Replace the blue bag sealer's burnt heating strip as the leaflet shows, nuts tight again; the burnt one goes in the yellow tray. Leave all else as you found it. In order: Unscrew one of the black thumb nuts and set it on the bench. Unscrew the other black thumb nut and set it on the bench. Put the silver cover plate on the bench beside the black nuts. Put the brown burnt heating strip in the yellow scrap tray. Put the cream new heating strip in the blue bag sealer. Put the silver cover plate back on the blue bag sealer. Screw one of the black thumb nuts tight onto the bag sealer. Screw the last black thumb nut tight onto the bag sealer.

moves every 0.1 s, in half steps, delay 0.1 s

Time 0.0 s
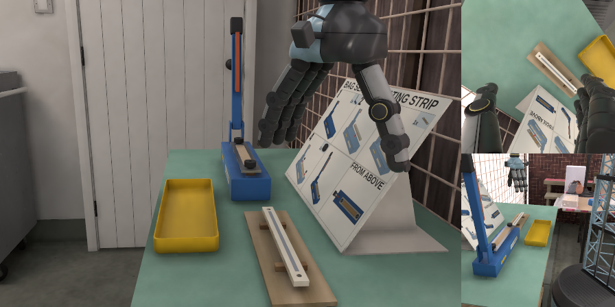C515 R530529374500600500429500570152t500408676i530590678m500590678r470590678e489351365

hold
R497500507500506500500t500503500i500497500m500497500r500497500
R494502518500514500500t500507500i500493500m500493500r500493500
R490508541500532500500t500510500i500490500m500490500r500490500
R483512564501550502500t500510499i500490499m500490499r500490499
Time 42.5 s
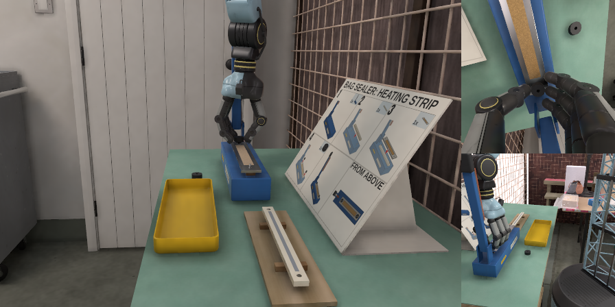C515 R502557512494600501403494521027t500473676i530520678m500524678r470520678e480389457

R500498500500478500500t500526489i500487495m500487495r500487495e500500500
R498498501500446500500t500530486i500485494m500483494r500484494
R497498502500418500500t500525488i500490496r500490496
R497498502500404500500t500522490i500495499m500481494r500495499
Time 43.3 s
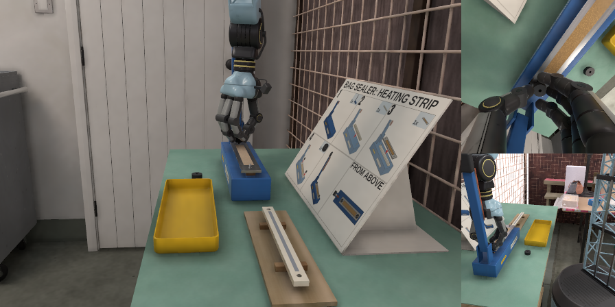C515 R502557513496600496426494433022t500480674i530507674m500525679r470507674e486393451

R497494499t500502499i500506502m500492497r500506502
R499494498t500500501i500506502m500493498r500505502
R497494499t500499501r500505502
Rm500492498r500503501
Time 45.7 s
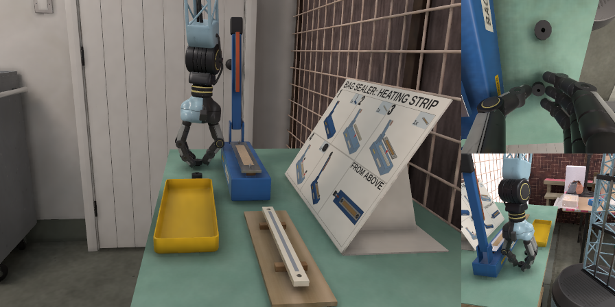C515 R473575511494600499401494491024t500476676i530517678m500524679r470516678e469398471

Rt500501500m500499500
R502504499t500499500m500501500
Ri500501500r500501500
Rt500498500i500502500m500501500r500502500
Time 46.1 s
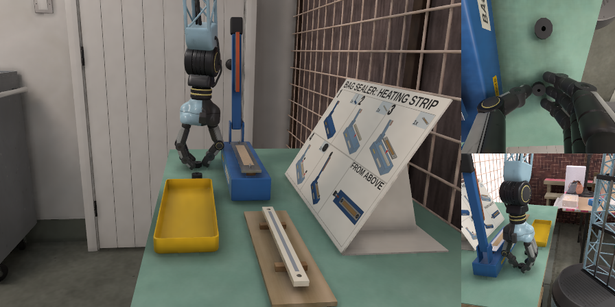C515 R472576511494600500401494491025t500476676i530517678m500525679r470516678e468398471

Rt500497500
Rt500495500i500504500m500503499r500504500
Rt500490500i500508500m500506499r500509500
Rt500489500i500509500m500504499r500509500
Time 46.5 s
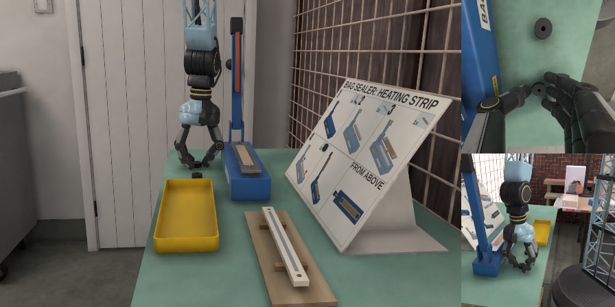C515 R472576511495600500401495491028t500475675i530520678m500527678r470519678e467398472

Rt500489501m500502500
Rt500491501m500499500r500504500
Rt500492501m500498500
hold
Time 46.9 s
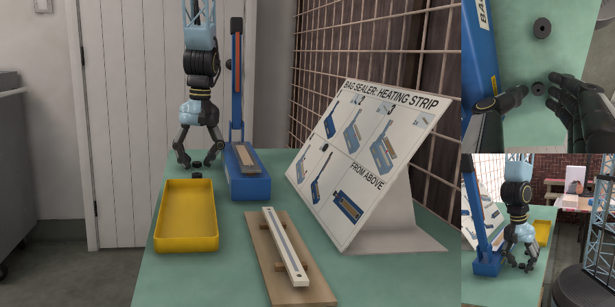C515 R472576511495600500401495491037t500469675i530528678m500529678r470528678e467398472

Rt500493501
hold
Rt500497501m500499500r500499500
Rt500498501m500499500r500501500
Rt500505499i500497499m500497499r500497499
Rt500514496i500492498m500492498r500492498
R503502498t500521493i500488497m500489497r500488497
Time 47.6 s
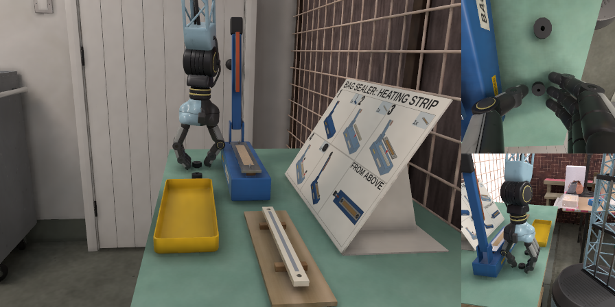C515 R472576511495600500400495491029t500472674i530525677m500525677r470526677e467398472

R502490499499500503500t500516495i500492498m500492498r500491498
R502470499t500492503i500506502m500504501r500506502
R500438500t500487505m500503501
R502414496t500486505
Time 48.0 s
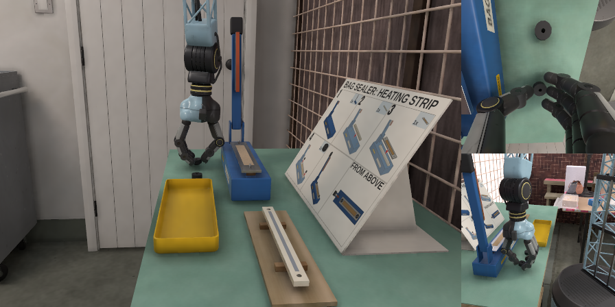C515 R473570511495600500401495491029t500474675i530524677m500527678r470524677e467392470

R517410482t500493502
R538422467t500499500i500502500r500502500
R560452449t500498499i500505500m500504500r500505500e536458445
R573482436t500494499i500508500m500507500r500508500e547482443
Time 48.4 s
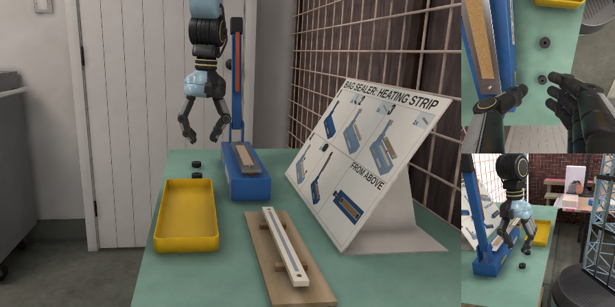C515 R480554505495600500401495491037t500468676i530528678m500529678r470528678e471378460

R577500431t500491499i500511500m500510499r500510500e556500442
R580504432t500491500i500510500m500509500r500510500e557504439
R578502433e553506441
R572504437t500496500e546506446
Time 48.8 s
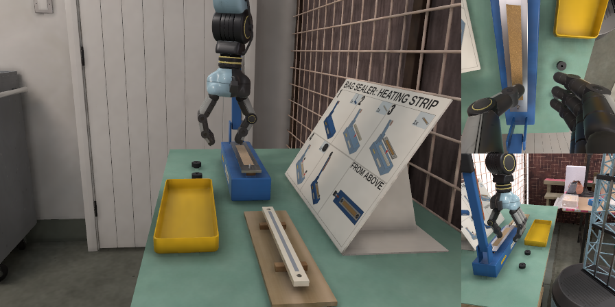C515 R494554493494600500401494491055t500460676i530538678m500538678r470538678e479378451

R555504452r500501500
R537502468
R517500485
hold
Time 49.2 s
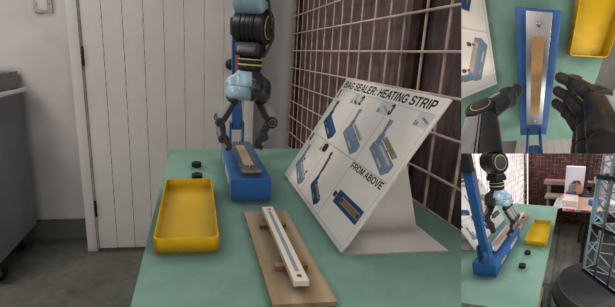C515 R504555484494600500401494491059t500457676i530540678m500540678r470540678e487380441

hold
hold
hold
hold
hold
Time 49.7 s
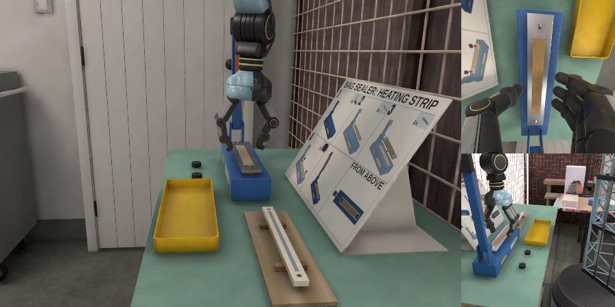C515 R505555484494600500401494491059t500457676i530540678m500540678r470540678e487380441

R500508500500500496500
R500516500502500492500
R498524501502500492500
R501526497500500493500
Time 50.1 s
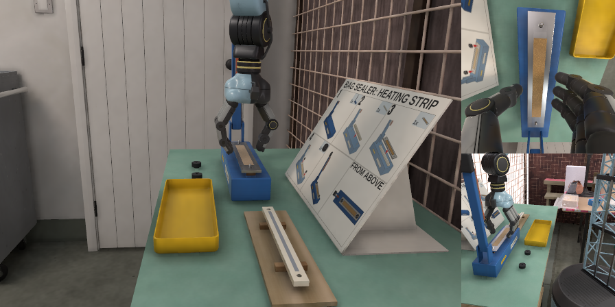C515 R505557484498600500400498491059t500457676i530540678m500540678r470540678e486380444

R501524497
R500520500
R500512500
hold
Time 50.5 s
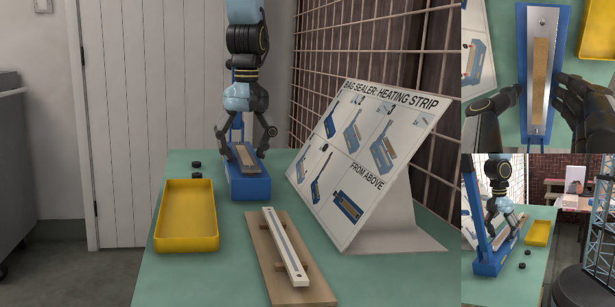C515 R505562483500600500400500491059t500457676i530540678m500540678r470540678e485384448

Rt500502500i500498500m500498500r500498500
Rt500505500i500495500m500494500r500495500
Rt500509500i500491500m500491500r500492500
Rt500505500i500495500m500495500r500495500
Rt500505500i500495500m500494500r500495500
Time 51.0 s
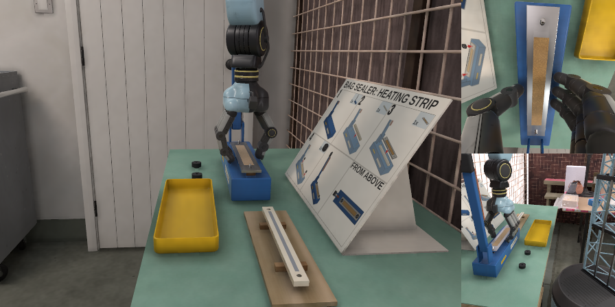C515 R505562483500600500400500491052t500461676i530536678m500537678r470536678e485384448

Rt500502500i500499500m500499500r500499500
Rt500513497i500493499m500493499r500494499
Rt500525492i500487497m500487497r500488497
Rt500533487i500482495m500482495r500483495
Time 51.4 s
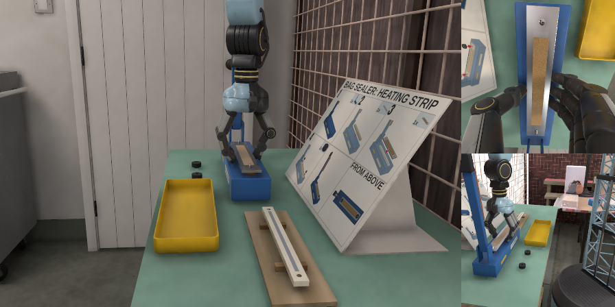C515 R505562483500600500400500491041t500468675i530532678m500532678r470532678e485384448

Rt500528489i500484495m500484495
Rt500526490i500482495m500483495
Rt500524492i500484496m500484496r500485496
R500500500t500523492i500485496m500485496
R500498500t500521493m500486497r500486497
R500490500i500486497m500487497r500487497
R500480500t500520494
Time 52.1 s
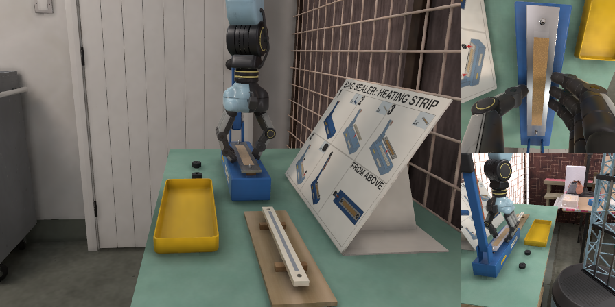C515 R505562483500600500400500491040t500468675i530532678m500532678r470532678e485384448

R498470501
R496468500
R477476505t500519494i500488497m500488497r500488497
R454486509t500518494m500489497r500489497
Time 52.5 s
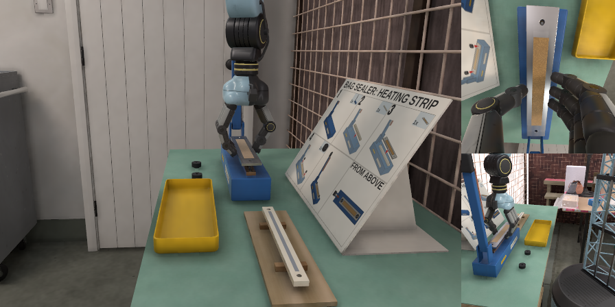C515 R504557483500600500400500491040t500468675i530531678m500531678r470531678e483379447

R426494517i500489497
R406496527t500517495m500490498r500490498
R403498541
R411502557
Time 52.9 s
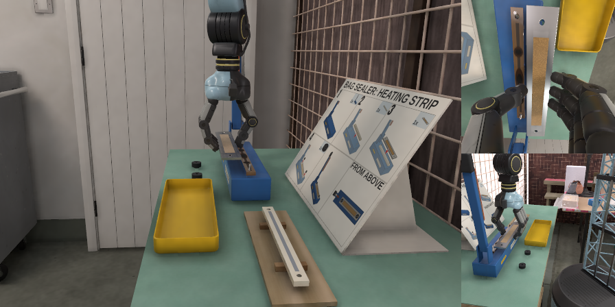C515 R491555487500600500400500491040t500468675i530531678m500531678r470531678e475375454

R424514568
R438530567
R464560544
R487580517
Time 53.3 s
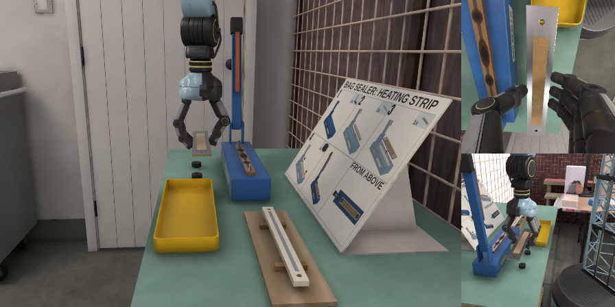C515 R474558500500600500400500491040t500468675i530531678m500531678r470532678e463378467

R500574500
R502548499t500516496i500490498
R500526500
R499518498m500491498r500491498
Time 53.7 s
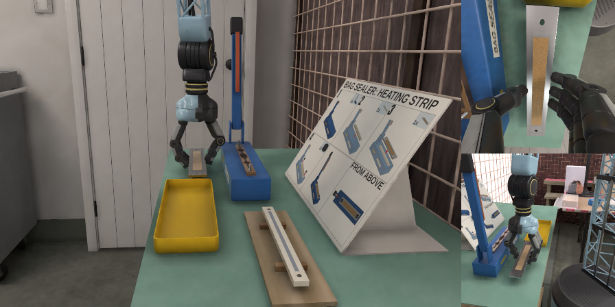C515 R473572502500600500400500491040t500468676i530531678m500531678r470531678e463391473

hold
hold
R502502499t500511497i500493498m500494498r500494498
Rt500504499i500498499m500498499r500498499
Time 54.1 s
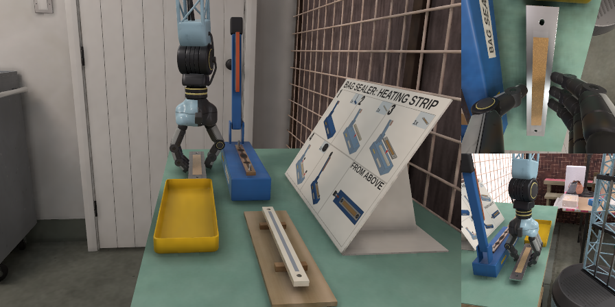C515 R472575502500600500400500491041t500467676i530531678m500531678r470531678e463393473

Rt500499500i500501500m500501500r500501500
hold
Rt500499500i500501500m500501500r500501500
Rt500499500m500501500
Rt500497500i500503500m500503500r500503500
Rt500493500i500507500m500506500r500507500
Rt500494500i500506500m500505500r500506500
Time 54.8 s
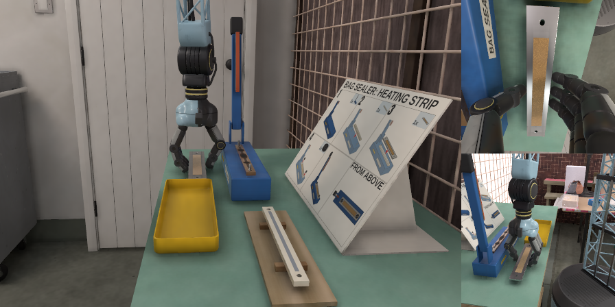C515 R473575502500600500400500491047t500464676i530534678m500535678r470535678e463393473

Rt500496500i500503500r500503500
R500498500m500501500e490498506
R500484500e489486502
R498466501e493468493
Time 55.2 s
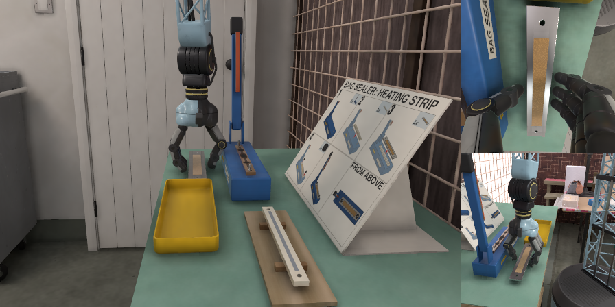C515 R473575502500600500400500491055t500460676i530539678m500539678r470539678e463393474

R500438500e496442479
R499420498
R500428500
R500452500
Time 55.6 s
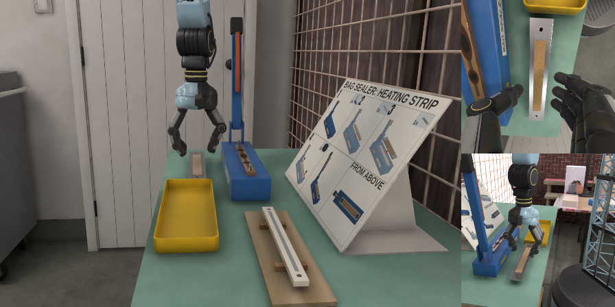C515 R472561502500600500400500491056t500459676i530539678m500539678r470539678e461383471

R500478500
R500492500
hold
hold
Ri500501500
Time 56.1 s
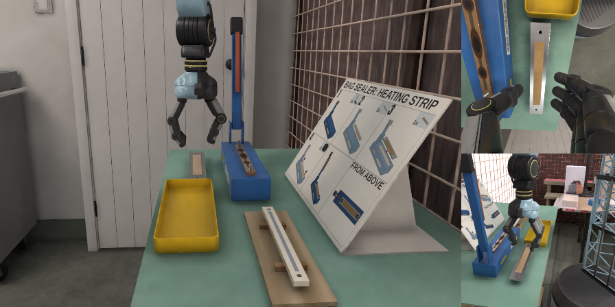C515 R472557502500600500400500491056t500459676i530539678m500539678r470539678e461377468

Rt500492503i500512502m500508502r500511502
Rt500475505i500537502m500524504r500536502
Rt500459503i500565491m500538502r500559495
Rt500457498i500572477m500540499r500570480
Rt500468496i500548479m500530496r500546482
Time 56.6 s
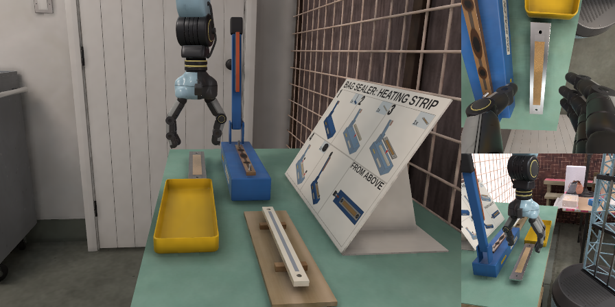C515 R472557502500600500400500491112t500432681i530587678m500567682r470583679e461377468

Ri500523486r500525486
Rt500491497i500509493m500507498r500512490
Rt500497498
R502500499t500501499m500499500
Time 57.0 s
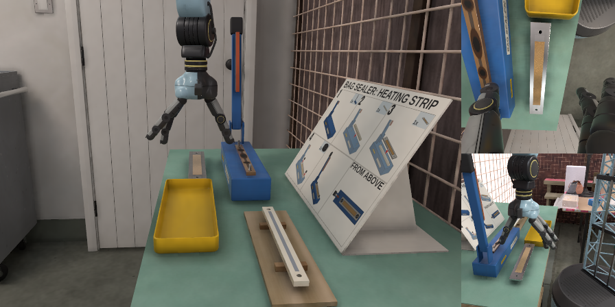C515 R472557502500600500400500491152t500408677i530623659m500589679r470619661e461377468

R512500493t500505499m500495500
R526500484t500508500m500491500
R537500477t500509499m500490499
R547500473t500510499m500490499
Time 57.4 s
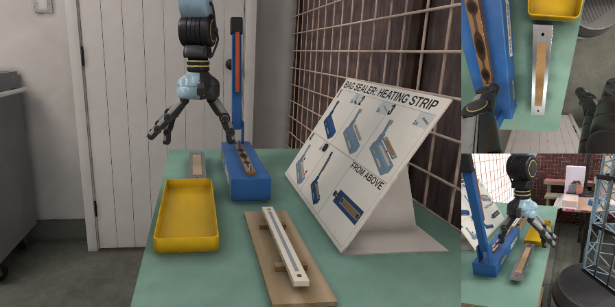C515 R475557501500600500400500491148t500413676i530624658m500585679r470624657e462377466

R549500472t500509499m500490499
R548500471t500508500m500490500
R548500471t500506500m500489500
R549498470t500506500m500489500
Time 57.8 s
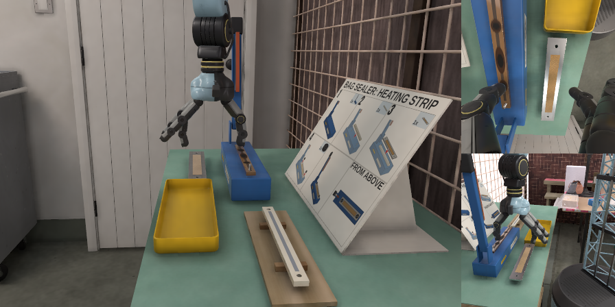C515 R485557495500600500400500491124t500424676i530624658m500572678r470624657e470378460

R549498470t500507500m500489500
R549500470t500508500m500489500
R549500472t500508499m500488500
R547500473t500509499m500488500
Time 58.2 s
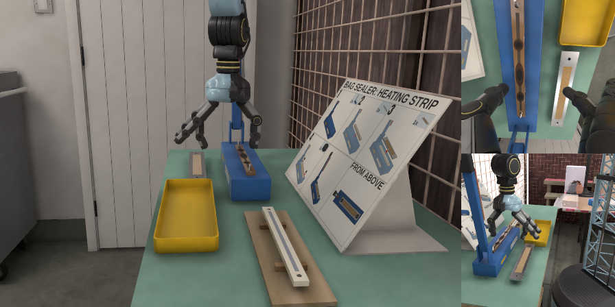C515 R496557488500600500400500491101t500432676i530624658m500557678r470624657e479379451

R539500476t500509500m500488495
R531500481t500509500m500488490
R517500489t500509500m500489485
Rt500509500m500490487
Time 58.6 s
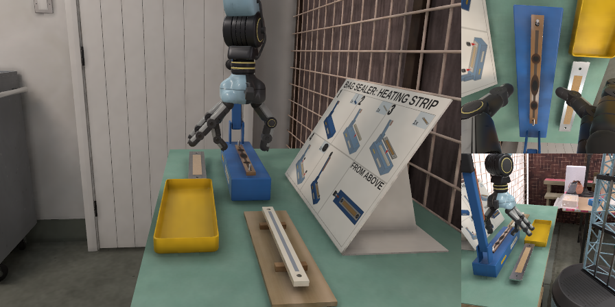C515 R504557484500600500400500491075t500442676i530624658m500540671r470624657e484379446

Rt500509499m500490492
R500500500t500510494m500491497
Rt500511488m500498499
Rt500512484m500497499
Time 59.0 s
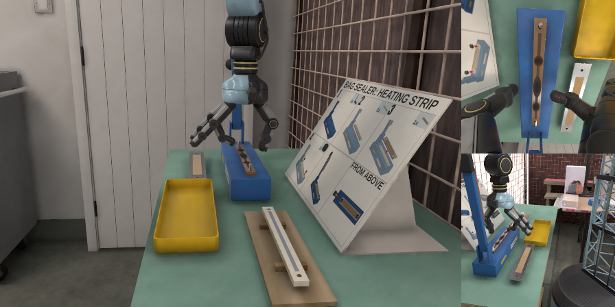C515 R504557483500600500400500491056t500451674i530624658m500530661r470624657e484379446

Rt500511487
Rt500510492
Rt500507497m500498500
Rt500499503m500497499
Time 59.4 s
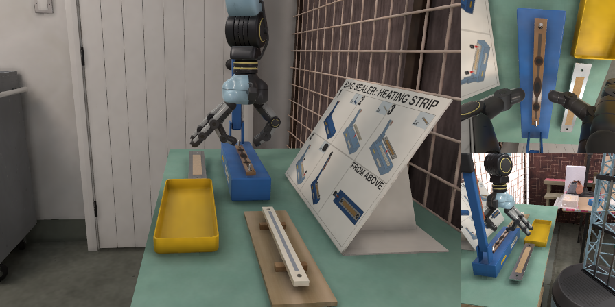C515 R504557483500600500400500491038t500466658i530624658m500528660r470624657e484379446

Rt500501503i500498502m500487495r500496503
Rt500496500i500501499m500500501r500501500
R500504500t500501499i500501499
R500512500t500504499m500507503r500502499
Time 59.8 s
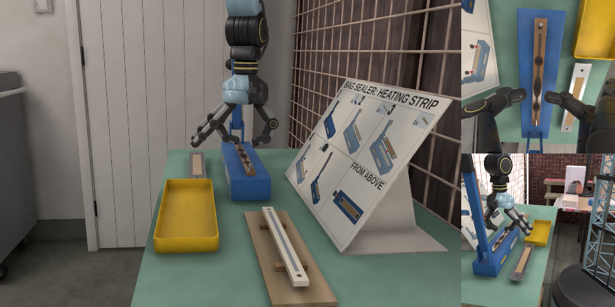C515 R504557483500600500400500491029t500467659i530623658m500520657r470623658e484379446

R499522503500498500500
R499528503m500501500
R500530500t500502499
R499528498i500502498
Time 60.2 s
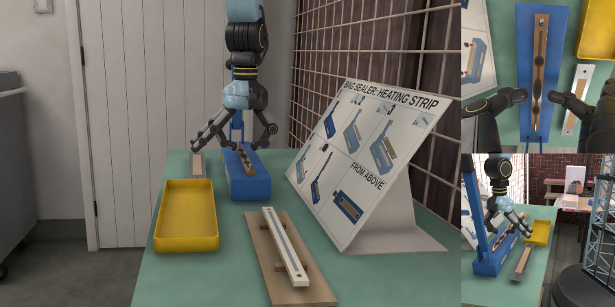C515 R504562484500600500400500490032t500471658i530623658m500527660r470625657e485384448

R500524500e496520517
R501522502e496518517
R500516500e499514510
R499508498e500508504
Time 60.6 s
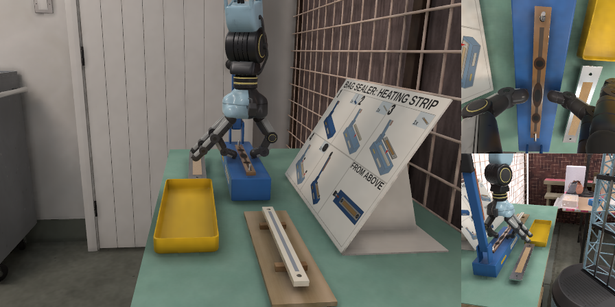C515 R504566484500600500400500490032t500471658i530623659m500527660r470625657e485388450

Re499504503
hold
Rt500502501i500502498m500498501
Rt500504501m500496501
hold
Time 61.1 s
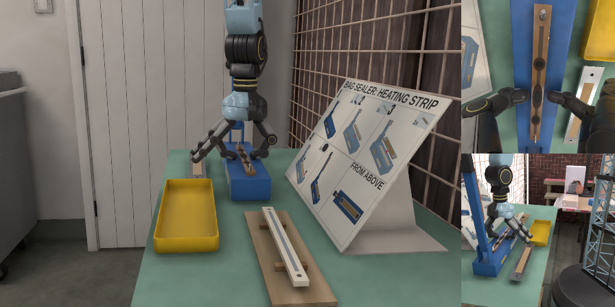C515 R504567484500600500400500490031t500471657i530623659m500526659r470625657e484388451

Rt500504500m500496500
Rt500503500m500495500
Rt500503500
Rt500503500m500496500
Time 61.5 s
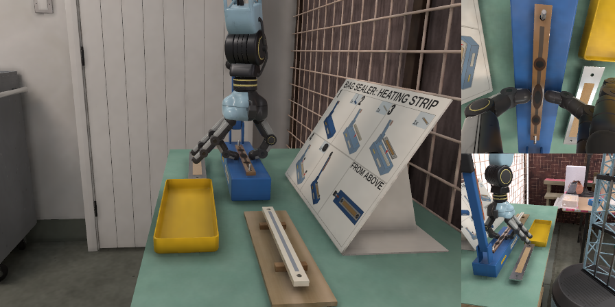C515 R504567484500600500400500490022t500476657i530622659m500521659r470625657e484388451

Rt500503501m500501501
Rt500503498i500501499m500494497r500499501
Rt500508495i500498502m500485492r500495504
Rt500512493i500494505m500477487r500491507
Ri500492506m500479488r500492507
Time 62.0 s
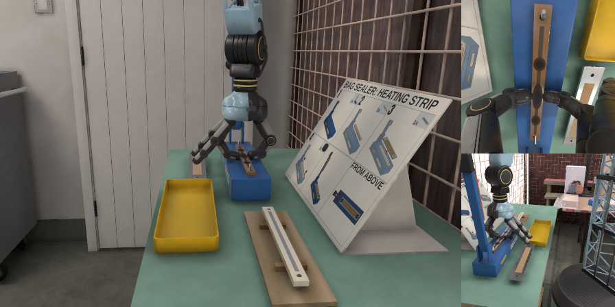C515 R504567484500600500400500490015t500478656i530619662m500517658r470620661e484388451

Rt500513494i500492506m500479489r500492506
Ri500494504r500492506
Ri500498501r500492506
Rr500492505
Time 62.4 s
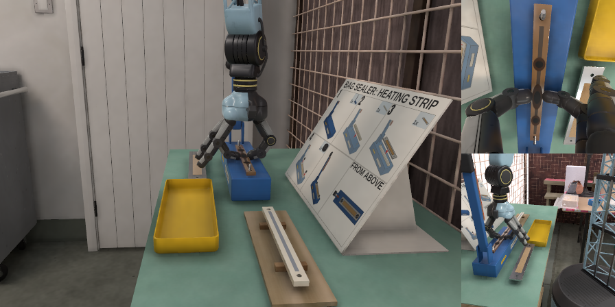C515 R504567484500600500400500490015t500478657i530606672m500517659r470611668e484388451

hold
R500498500i500504498m500479488r500498501
R500490500r500496502
R500482500r500495503
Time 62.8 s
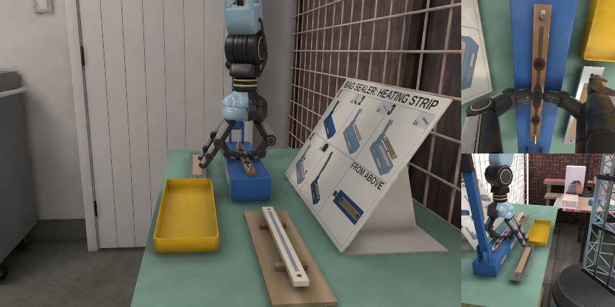C515 R504567484500600500400500490015t500479657i530605672m500517659r470605671e484388451

R500474500
R499472498i500499500r500496502
R500472500
R500472500i500497501
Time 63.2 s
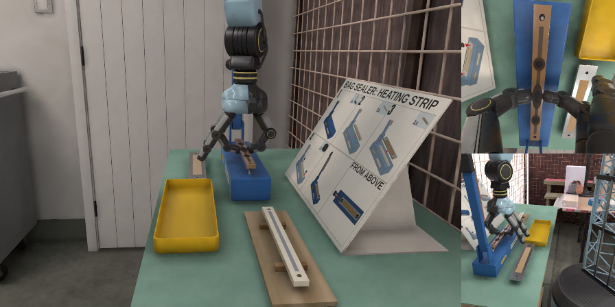C515 R504562483500600500400500490015t500479657i530607671m500517659r470600675e484384449

R500470500i500495503r500498500
R500474500i500494503
Ri500494503m500478487r500497501
hold
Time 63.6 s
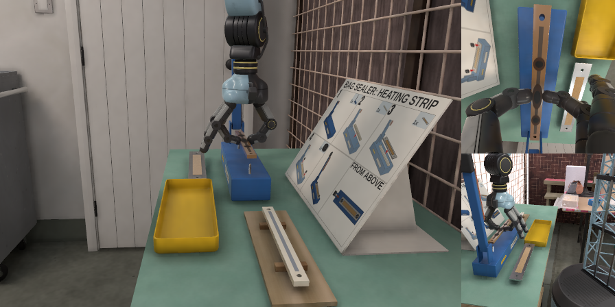C515 R504556484500600500400500490015t500479657i530601674m500517659r470597675e483379447

R500500500i500496502r500498501
hold
R496498493
R490498480
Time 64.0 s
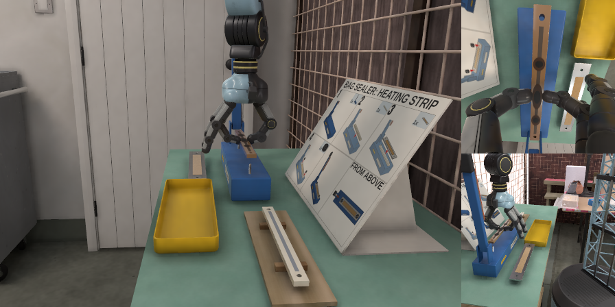C515 R504556483500600500400500490015t500479657i530597676m500517659r470595676e483379447

R478496460
R463492433
R454492413
R448496405500502500500
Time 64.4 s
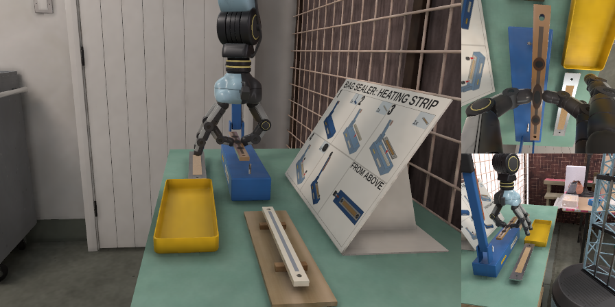C515 R497555471500600500400500490015t500479657i530596676m500517659r470595676e481374445

R447502403
R446506404
R446510404498500501500
R447514406
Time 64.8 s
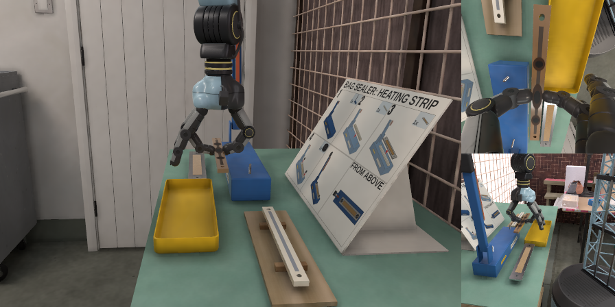C515 R487556453500600501400500491015t500479657i530596676m500517659r470595676e479371446

R448518405
R449520407e502528518
R455516420498502501500e504530514
R469512442e505524511
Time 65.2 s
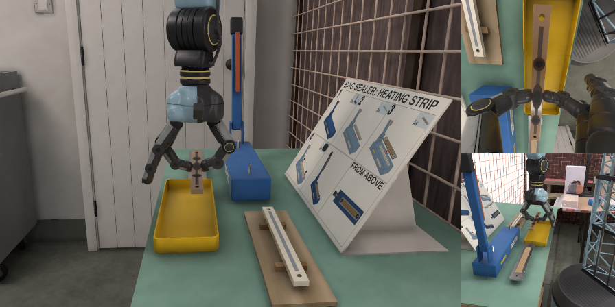C515 R477560434500600500400500491015t500479657i530596676m500517659r470595676e478375449

R482506467e503516508
R492502486e501508502
Re498502501
hold
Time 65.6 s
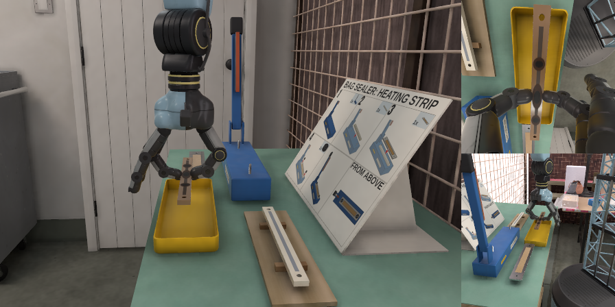C515 R473561427500600500400500492015t500479657i530596676m500517659r470595676e479378451

hold
hold
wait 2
R503514501509500499500
R504530500516498499500e546538464
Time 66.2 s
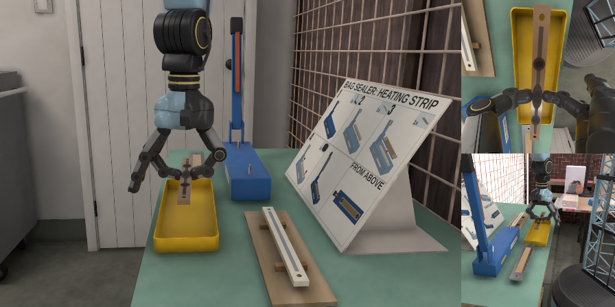C515 R473561427500600500400500492015t500479657i530596676m500517659r470595676e479378451

R503542498519498500500e556550458
R504542500517498501500e549550465
R501538502
R500534500
